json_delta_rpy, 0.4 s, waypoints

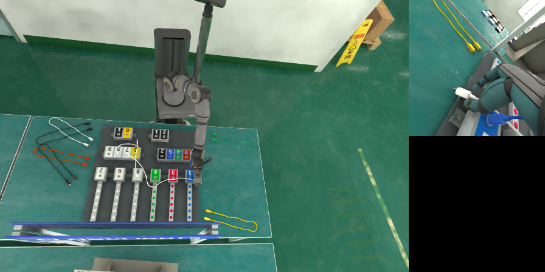R 605 102 29, 1 5 -100, 99 -14 0, 12, tips 12 22 105, 13 57 105, 5 36 62. Base. Camera 973 -115 1366, -44 20 -88, 14 98 15

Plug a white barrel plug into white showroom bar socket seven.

{"arm": {"position": {"x": -0.5, "y": 3.2, "z": -8.6}, "rotation": {"roll": -0.3, "pitch": 0.0, "yaw": -0.1}, "thumb": {"thumb_x": 0.5, "thumb_y": -0.4, "thumb_z": 0.4}, "index": {"index_x": -0.1, "index_y": -0.2, "index_z": 0.4}, "middle": {"middle_x": -0.1, "middle_y": 0.0, "middle_z": 0.1}}, "base": {"forward": -0.1, "left": 0.1, "turn_left": 0.0}}
